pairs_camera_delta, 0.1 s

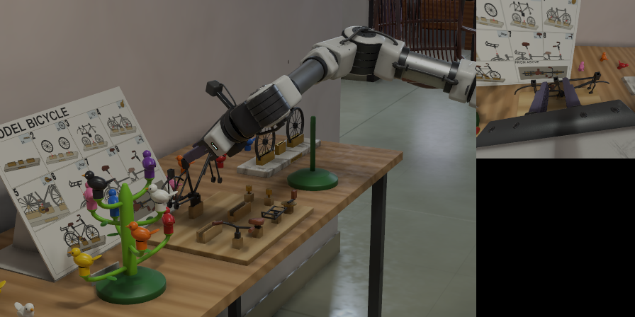R -87 -14 1603, -64 37 67, 44 -54 72, 28. Camera 637, -2 -95 -30

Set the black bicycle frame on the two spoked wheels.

position x=-3 y=+1 z=+3
